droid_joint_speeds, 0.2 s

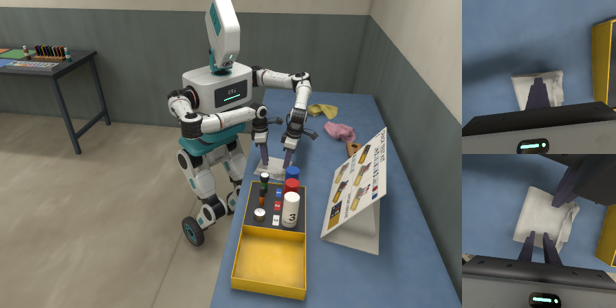R joints 97 25 -93 109 -91 81 -136, 425 -30 32, 13 11 -99, 65 -76 0, 22. L joints 100 7 -102 64 -70 86 85, 517 8 37, -10 -5 -99, 50 -86 0, 0. Torso joints 279. Base. Camera 1243 -895 888, -64 52 -57, 64 77 -1

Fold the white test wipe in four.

[-0.06, -0.01, -0.04, 0.00, -0.07, -0.04, 0.01, 0.83, -0.02, -0.02, -0.01, -0.02, -0.01, -0.02, 0.00, 1.00, 0.000, 0.000, 0.000, 0.00]
